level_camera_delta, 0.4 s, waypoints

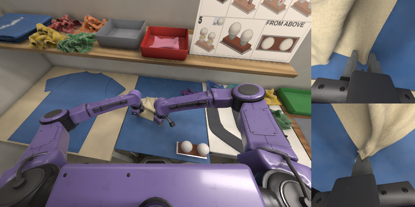R 35 661 273, 1 100 0, 63 -1 77, 2. L -121 682 345, 0 100 2, -19 2 -98, 26. Base. Head 0 57. Camera 694, 0 84 54, 100 0 0

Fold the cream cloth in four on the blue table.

R500500500500500500502 L500504505499500500494 B500500500 E501500
